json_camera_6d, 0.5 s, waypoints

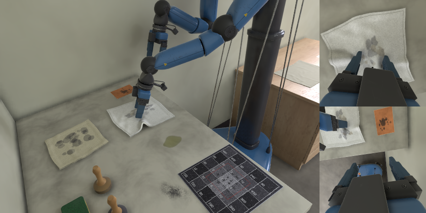R -23 -248 1096, -16 89 42, -57 -43 70, 94. L -96 19 992, -26 81 52, -13 -57 81, 64. Camera 1478, -10 -81 -58
{"right": {"position": [-0.023, -0.248, 1.096], "rotation": [-0.810, 0.128, -0.573, -0.565, -0.431, 0.703], "gripper": 0.094}, "left": {"position": [-0.096, 0.019, 0.992], "rotation": [-0.958, -0.138, -0.252, -0.133, -0.565, 0.814], "gripper": 0.064}}

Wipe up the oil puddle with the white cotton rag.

{"right": {"position": [-0.024, -0.248, 1.096], "rotation": [-0.810, 0.128, -0.573, -0.566, -0.431, 0.703], "gripper": 0.094}, "left": {"position": [-0.090, 0.021, 0.994], "rotation": [-0.959, -0.136, -0.247, -0.128, -0.570, 0.812], "gripper": 0.054}}
